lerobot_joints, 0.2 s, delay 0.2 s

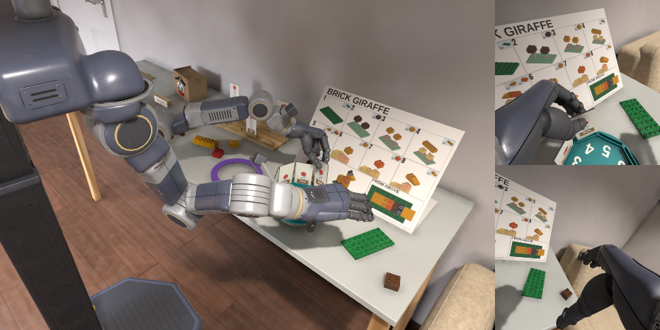R joints -1 24 72 121 28 -87 -37, 399 -470 198, 49 -4 -87, 77 -45 45, 96, tips 15 -12 123, 21 106 124, 4 106 125, -13 107 122, -28 104 102. L joints -38 52 -5 50 6 -49 42, 583 -267 141, -2 -56 -83, -98 17 -9, 0, tips 15 -40 124, 24 -53 125, 7 -51 125, -10 -43 55, -22 -42 51. Torso joints 552. Camera -80 -779 710, 50 64 -58, 79 -61 1
{"right_j1.pos": -1.2, "right_j2.pos": 24.2, "right_j3.pos": 71.6, "right_j4.pos": 121.1, "right_j5.pos": 28.1, "right_j6.pos": -87.4, "right_j7.pos": -36.5, "right_grip.pos": 100, "right_thumb_x.pos": 15.0, "right_thumb_y.pos": -12.1, "right_thumb_z.pos": 123.1, "right_index_x.pos": 21.1, "right_index_y.pos": 105.7, "right_index_z.pos": 124.2, "right_middle_x.pos": 4.0, "right_middle_y.pos": 106.3, "right_middle_z.pos": 125.3, "right_ring_x.pos": -12.5, "right_ring_y.pos": 106.7, "right_ring_z.pos": 121.6, "right_little_x.pos": -28.1, "right_little_y.pos": 104.4, "right_little_z.pos": 102.2, "left_j1.pos": -37.5, "left_j2.pos": 52.5, "left_j3.pos": -5.2, "left_j4.pos": 49.5, "left_j5.pos": 6.3, "left_j6.pos": -49.2, "left_j7.pos": 41.5, "left_grip.pos": 0, "left_thumb_x.pos": 15.5, "left_thumb_y.pos": -39.9, "left_thumb_z.pos": 123.9, "left_index_x.pos": 23.7, "left_index_y.pos": -53.4, "left_index_z.pos": 124.6, "left_middle_x.pos": 7.0, "left_middle_y.pos": -51.4, "left_middle_z.pos": 125.4, "left_ring_x.pos": -9.8, "left_ring_y.pos": -43.0, "left_ring_z.pos": 55.5, "left_little_x.pos": -21.9, "left_little_y.pos": -42.3, "left_little_z.pos": 50.7, "t1.pos": 552.4}

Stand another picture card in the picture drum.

{"right_j1.pos": -1.2, "right_j2.pos": 24.2, "right_j3.pos": 71.6, "right_j4.pos": 121.1, "right_j5.pos": 28.1, "right_j6.pos": -87.4, "right_j7.pos": -36.6, "right_grip.pos": 100, "right_thumb_x.pos": 14.9, "right_thumb_y.pos": -12.0, "right_thumb_z.pos": 123.1, "right_index_x.pos": 21.1, "right_index_y.pos": 105.6, "right_index_z.pos": 124.3, "right_middle_x.pos": 3.9, "right_middle_y.pos": 106.3, "right_middle_z.pos": 125.3, "right_ring_x.pos": -12.6, "right_ring_y.pos": 106.7, "right_ring_z.pos": 121.6, "right_little_x.pos": -28.2, "right_little_y.pos": 104.3, "right_little_z.pos": 102.2, "left_j1.pos": -37.8, "left_j2.pos": 49.6, "left_j3.pos": -5.9, "left_j4.pos": 50.6, "left_j5.pos": 3.0, "left_j6.pos": -45.5, "left_j7.pos": 42.3, "left_grip.pos": 0, "left_thumb_x.pos": 16.9, "left_thumb_y.pos": -56.5, "left_thumb_z.pos": 117.2, "left_index_x.pos": 21.8, "left_index_y.pos": -46.5, "left_index_z.pos": 122.5, "left_middle_x.pos": 5.9, "left_middle_y.pos": -43.1, "left_middle_z.pos": 121.4, "left_ring_x.pos": -9.9, "left_ring_y.pos": -43.2, "left_ring_z.pos": 55.2, "left_little_x.pos": -21.5, "left_little_y.pos": -42.3, "left_little_z.pos": 50.7, "t1.pos": 552.4}
